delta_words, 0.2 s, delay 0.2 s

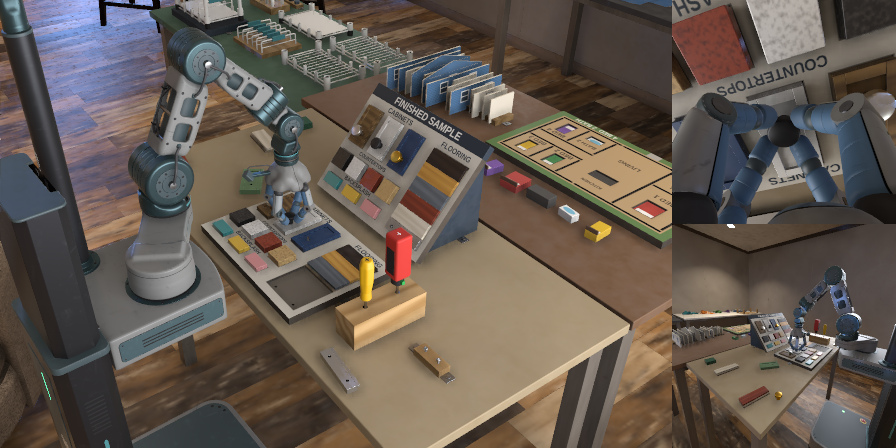R -129 1084 1567, 0 100 0, 46 0 89, 24, tips 0 -22 156, 22 0 156, 0 21 156, -22 0 156. Base. Camera 1137, -1 58 82, 100 1 0

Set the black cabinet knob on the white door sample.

R right 0 cw 56 close 15t500510496i483497491m499481490r518497491 B500500500
